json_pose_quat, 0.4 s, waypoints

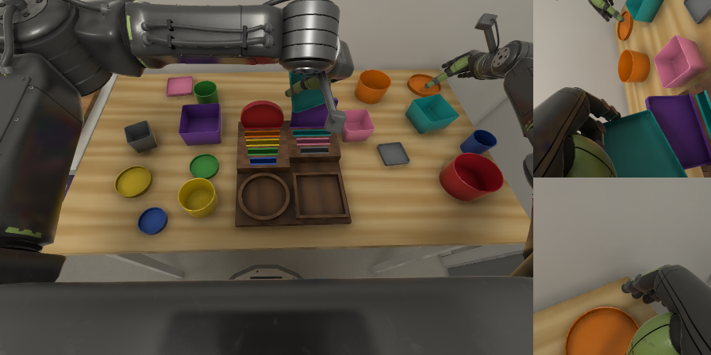R 687 -527 51, 40 37 -84, 69 -72 1, 96, tips 15 -12 123, 21 104 125, 4 107 125, -12 107 122, -28 105 102. L 490 -106 183, 51 25 -82, -41 91 2, 63, tips 15 6 124, 15 -99 126, 6 -45 63, -10 -43 56, -22 -42 51. Base. Head -1 61. Camera 90 -4 509, 49 0 -87, -1 -100 0
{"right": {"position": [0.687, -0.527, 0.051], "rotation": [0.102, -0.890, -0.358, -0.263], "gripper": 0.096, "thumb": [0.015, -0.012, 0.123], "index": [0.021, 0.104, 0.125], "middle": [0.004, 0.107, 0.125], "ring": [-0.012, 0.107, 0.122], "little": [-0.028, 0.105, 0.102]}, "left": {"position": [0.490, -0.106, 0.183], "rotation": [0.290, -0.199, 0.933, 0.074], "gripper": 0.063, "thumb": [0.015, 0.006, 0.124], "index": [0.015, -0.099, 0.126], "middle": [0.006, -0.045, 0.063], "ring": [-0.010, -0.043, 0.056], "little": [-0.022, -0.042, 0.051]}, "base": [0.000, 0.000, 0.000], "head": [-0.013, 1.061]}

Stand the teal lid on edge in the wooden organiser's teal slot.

{"right": {"rotation": [0.102, -0.890, -0.358, -0.262], "index": [0.021, 0.105, 0.124], "middle": [0.004, 0.106, 0.126]}, "left": {"position": [0.469, -0.121, 0.139], "rotation": [0.454, -0.031, 0.889, 0.053], "gripper": 0.048, "thumb": [0.016, -0.006, 0.126], "index": [0.015, -0.088, 0.128]}, "head": [-0.011, 1.060]}
